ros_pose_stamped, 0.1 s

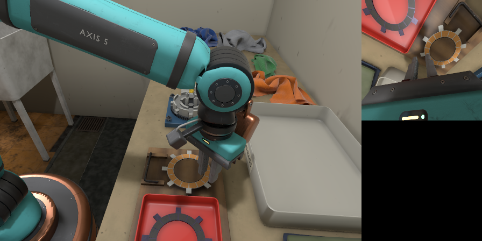R 607 -301 74, 0 0 -100, -37 93 0, 19. Camera 421 -573 460, 31 73 -61, 93 -37 4
pose: {position: {x: 0.6072, y: -0.3013, z: 0.0741}, orientation: {x: 0.186, y: -0.982, z: 0.001, w: 0.002}}
gripper: {position: 0.0194}

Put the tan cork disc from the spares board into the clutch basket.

pose: {position: {x: 0.6405, y: -0.2450, z: 0.0740}, orientation: {x: 0.186, y: -0.983, z: -0.001, w: 0.001}}
